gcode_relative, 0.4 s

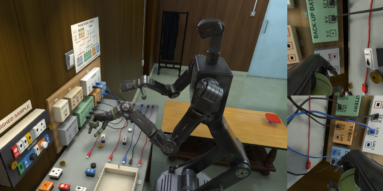R 549 -206 124, 38 -71 -59, 88 48 -1, 14, tips 15 27 124, 15 68 125, 6 44 74, -10 40 66, -21 39 60. L 594 274 101, 34 72 -61, -92 38 -6, 13, tips 15 -27 125, 15 -67 126, 6 -44 74, -10 -40 66, -21 -39 59. Base. Camera 215 1097 794, 13 -88 -46, -98 -17 5

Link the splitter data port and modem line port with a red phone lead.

T1 G91 G1 X17.0 Y-6.8 Z-42.0 A3.5 B1.8 C-14.1 S10.0
T1 M100 (thumb) 0.0 5.2 -1.1
T1 M100 (index) 1.0 -4.3 -1.3
T1 M100 (middle) 0.0 0.0 -1.5
T1 M100 (ring) 0.0 0.0 -1.4
T1 M100 (little) -0.2 0.1 -1.2
T2 G91 G1 X-1.8 Y34.7 Z-24.6 A-1.8 B2.3 C14.6 S13.3
